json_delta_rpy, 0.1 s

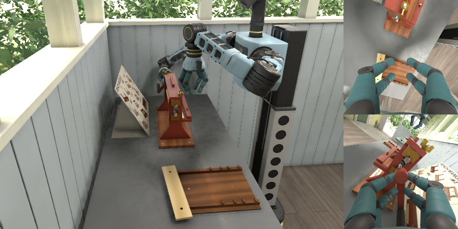R 459 -286 168, -1 97 -22, 79 15 59, 17, tips 18 -15 130, 19 18 130, -19 14 130, -19 -13 130. L 385 257 322, 0 0 -100, -94 -35 0, 24, tips 19 20 131, 19 -21 131, -19 -20 131, -19 20 131. Base. Camera 552 1272 705, -7 -90 -44, -100 8 0

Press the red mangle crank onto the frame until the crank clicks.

{"right": {"position": {"x": -2.5, "y": -0.2, "z": -4.8}, "rotation": {"roll": 2.2, "pitch": 6.7, "yaw": -0.5}, "grip": 0.02}}
